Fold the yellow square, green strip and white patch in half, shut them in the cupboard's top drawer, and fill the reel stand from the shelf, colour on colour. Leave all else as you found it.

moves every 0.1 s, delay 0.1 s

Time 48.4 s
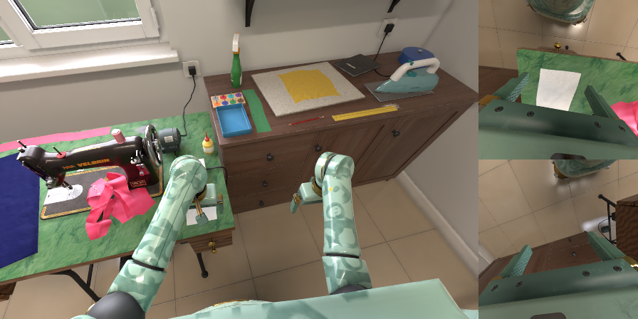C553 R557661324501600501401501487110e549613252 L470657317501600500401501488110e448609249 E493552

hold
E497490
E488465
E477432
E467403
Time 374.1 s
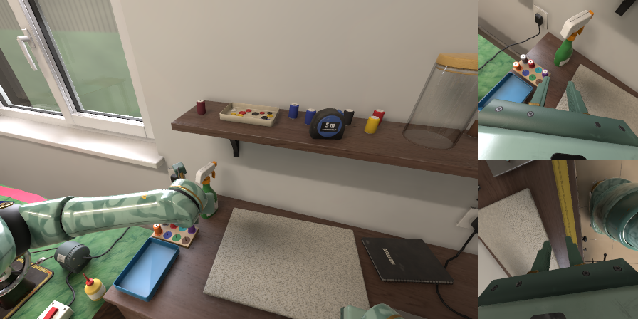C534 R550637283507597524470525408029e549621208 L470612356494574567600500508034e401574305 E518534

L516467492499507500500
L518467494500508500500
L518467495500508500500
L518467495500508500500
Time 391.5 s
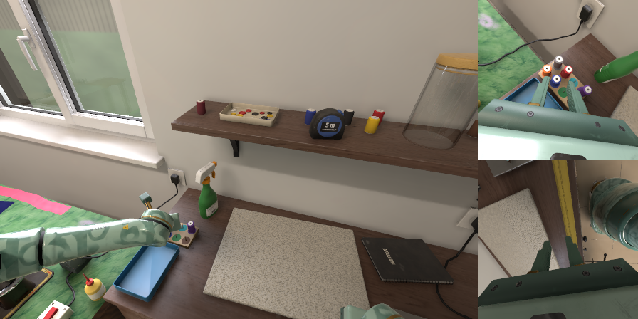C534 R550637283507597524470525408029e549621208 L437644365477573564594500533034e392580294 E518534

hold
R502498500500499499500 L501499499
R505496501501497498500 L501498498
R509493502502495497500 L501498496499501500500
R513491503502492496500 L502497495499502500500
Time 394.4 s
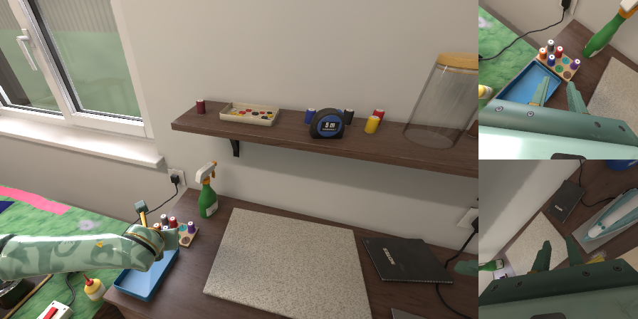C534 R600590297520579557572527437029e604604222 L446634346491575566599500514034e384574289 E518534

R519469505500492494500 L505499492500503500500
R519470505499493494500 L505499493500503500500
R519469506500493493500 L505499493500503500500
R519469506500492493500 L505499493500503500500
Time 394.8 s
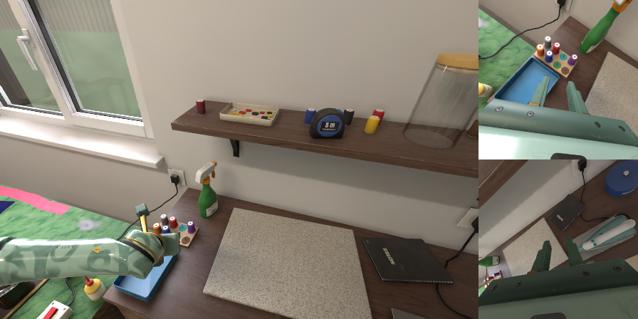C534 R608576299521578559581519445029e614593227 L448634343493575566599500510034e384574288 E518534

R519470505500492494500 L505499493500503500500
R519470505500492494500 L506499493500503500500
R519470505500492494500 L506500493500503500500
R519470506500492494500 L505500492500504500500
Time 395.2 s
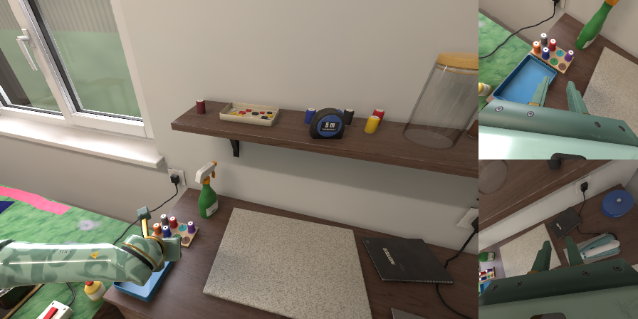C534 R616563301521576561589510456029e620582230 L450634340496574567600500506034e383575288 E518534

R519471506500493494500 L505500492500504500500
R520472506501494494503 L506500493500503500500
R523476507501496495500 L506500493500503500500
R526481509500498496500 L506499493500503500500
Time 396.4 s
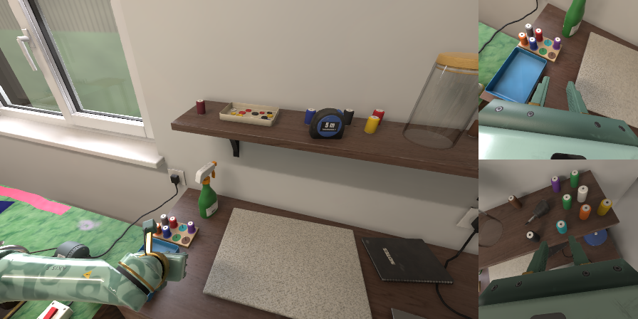C534 R651543315528575560590500457040e620565247 L457634331506574566600500491034e384577287 E518534

R510507509 L503500495
R504507505 L502500497
R501504502
hold
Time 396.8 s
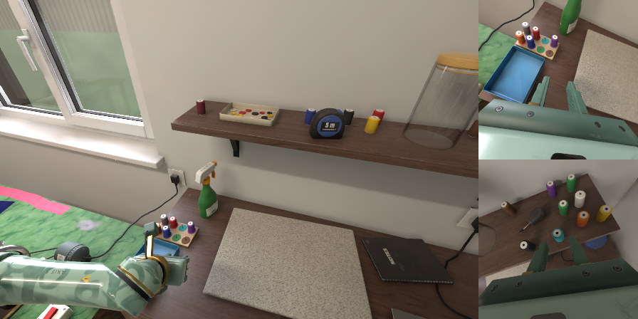C534 R655546318530574560590500456040e616566252 L459634329507574566599500489034e384577287 E518534

hold
R501503502
R503506505
R504507508
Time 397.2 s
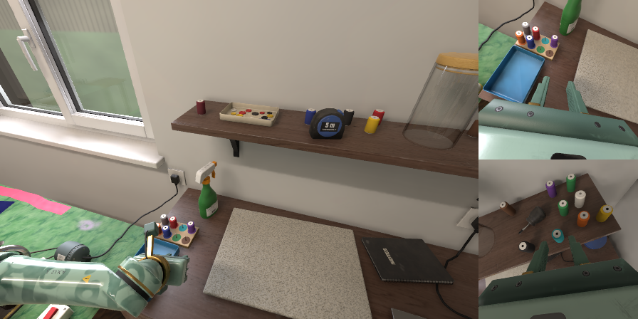C534 R655547319530574560590500455040e616567253 L459634329507574566599500489034e384577287 E518534

R504508509e491503510
R504508509e489503512
R503508509e489502511
R503507507500501500500e492502508
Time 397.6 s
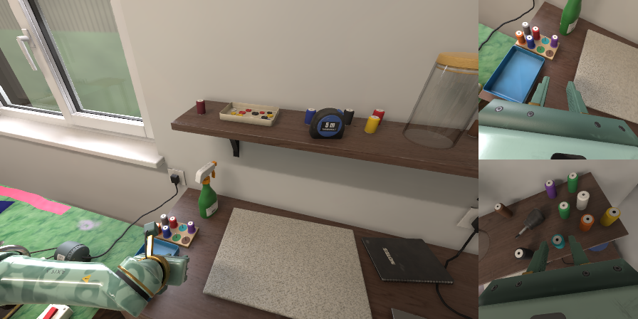C534 R657551323530574560590500456040e612568257 L459634329507574566599500489034e384577287 E518534

R502507506 Le500497503
hold
hold
R500500499
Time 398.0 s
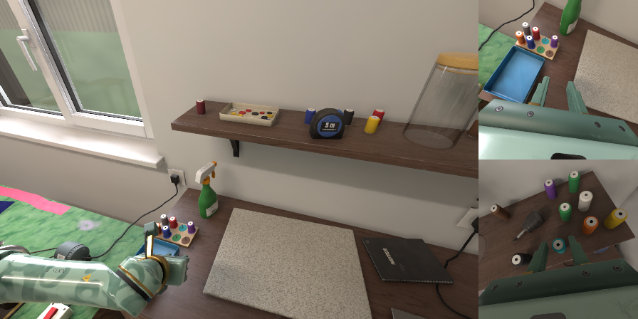C534 R658553325530574560589500455040e609569259 L459634329507574566599500489034e384576287 E518534

hold
R500500500500500500493
hold
R500499500500500500493
hold
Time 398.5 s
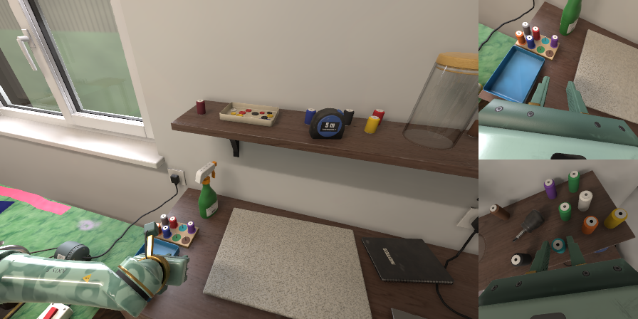C534 R658553325530574560589500455033e609569259 L459634329507574566599500489034e384576287 E518534

R500499499500500499493
hold
R500500499500500500493
hold
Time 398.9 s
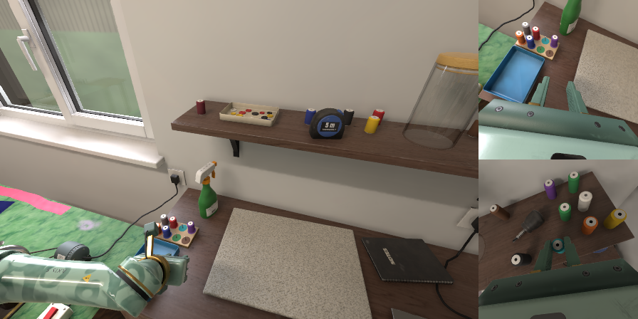C534 R658553325530574560589500455023e609569259 L459634329507574566599500489034e384576287 E518534

hold
R500499500500500500504
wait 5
R500496499
R499493499
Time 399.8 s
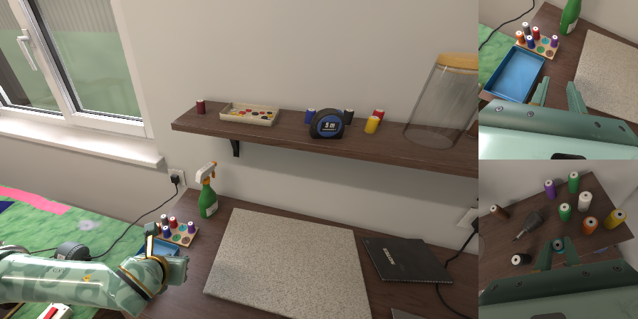C534 R658553325530574560589500455023e609569259 L459634329507574566599500489034e384576287 E518534

R498489497
R495486493
R490489487500499500500
R485494481
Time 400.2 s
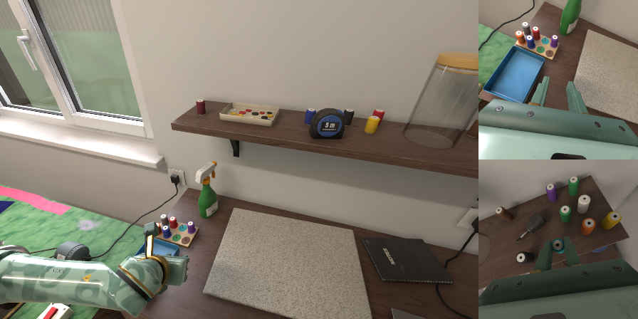C534 R657549324531574560589500455023e611566259 L459634329507574566599500489034e384576287 E518534

R483499477500498501500
R481502476
R480503476499498501500
R480503476
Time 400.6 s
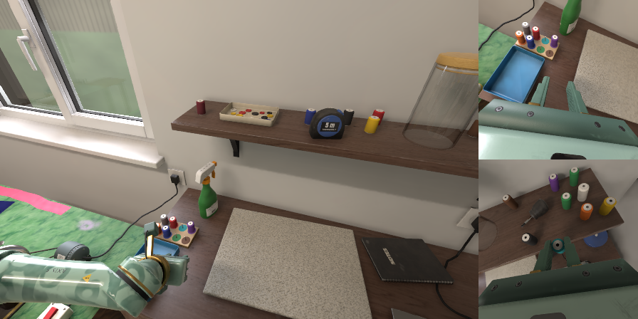C534 R650548315530574561590500456023e616571251 L459634329507574566599500489034e384576287 E518534

R479506479499498501500
R477510484499497501500
R476514490499497501500
R475517495500497501500
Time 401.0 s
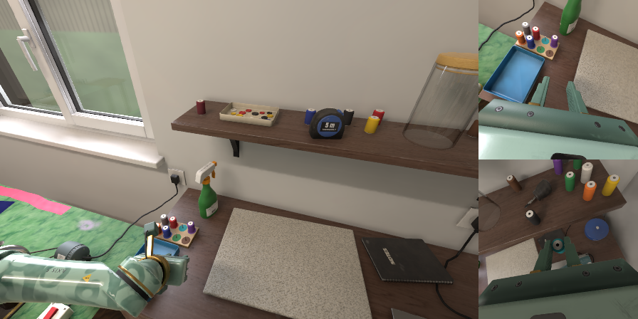C534 R641550306528574561591500459023e619575242 L459634329507574566599500489034e384576287 E518534

R475519498500497501500
R475520498499497500500
R474520498499496500500
R474520499500496500500
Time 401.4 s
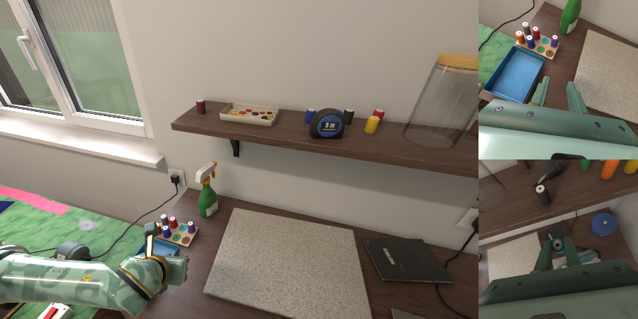C534 R630558305525574562593500463023e617583238 L459634329507574566599500489034e384576287 E518534

R475519499500496501500
R475519498500497501500
R475519498500497500500
R475519499500497500500
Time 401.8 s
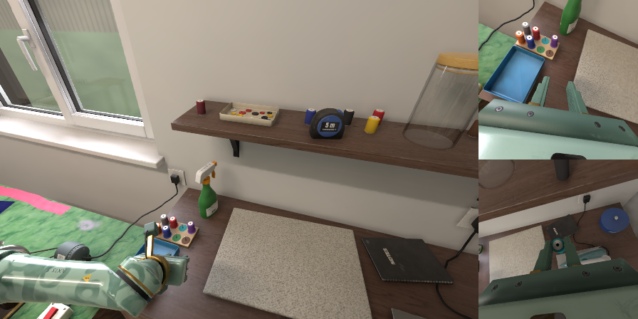C534 R619567304522574563595500468023e611591237 L459634329507574566599500489034e384576287 E518534

R475519501500496500500
R475519503499496500500
R476519507499497500500
R478518511500498500500
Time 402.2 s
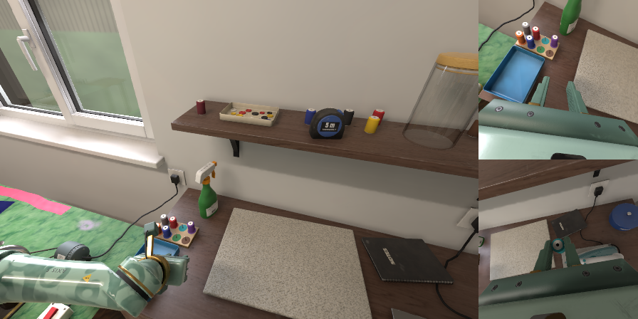C534 R608576305519574564596500473023e604599236 L459634329507574566599500489034e384576287 E518534

R479517514500498500500
R479517516500497500500
R479517516501497500500
R479517516501498500500
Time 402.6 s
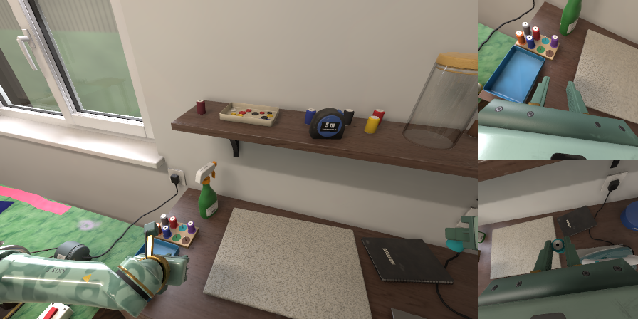C534 R599584311516575564597500476023e592605239 L459634329507574566599500489034e384576287 E518534

R479517517500498500500
R479516517500497500500e472508504
R479517517e472508503
R480517516501498500500
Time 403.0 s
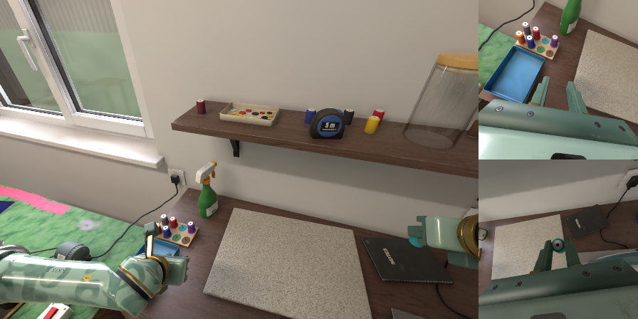C534 R590591319514575565598500480023e579610242 L459634329507574566599500489034e384576287 E518534

R479517516501497500500
R479517516500497500500
R479517516500498500500
R480516516501498500500
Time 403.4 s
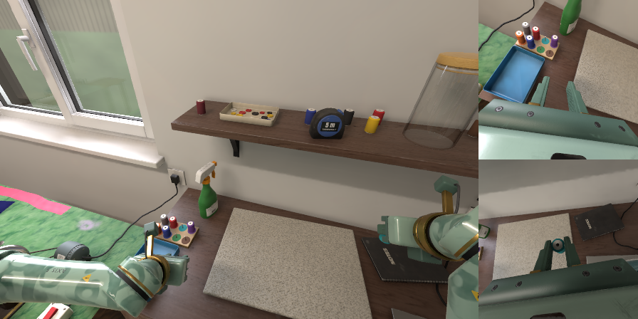C534 R581599326511575566599500483023e566613243 L459634329507574566599500489034e384576287 E518534

R480516516501498500500
R479517516500498500500
R479517516500498500500
R479517516501497500500e491500500
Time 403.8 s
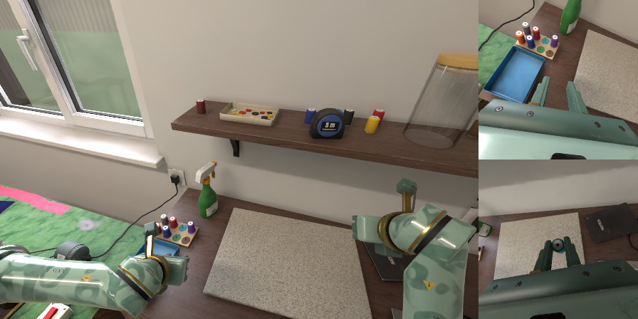C534 R572607333509575566599500486023e556613244 L459634329507574566599500489034e384576287 E518534

R480517516501497500500e500500499
R481517515500498500500e503499501
R480517515500498500500e503499502
R480517516500497500500e498499503
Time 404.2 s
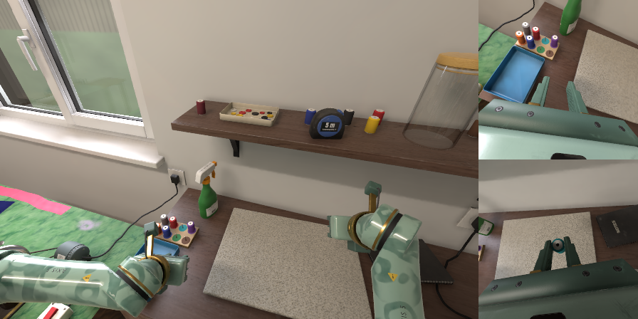C534 R563614341507575566599500490023e553613244 L459634329507574566599500489034e384576287 E518534

R482515515e499498504
R485512512500498501500e503498504
R490509507e503499502
R495505504
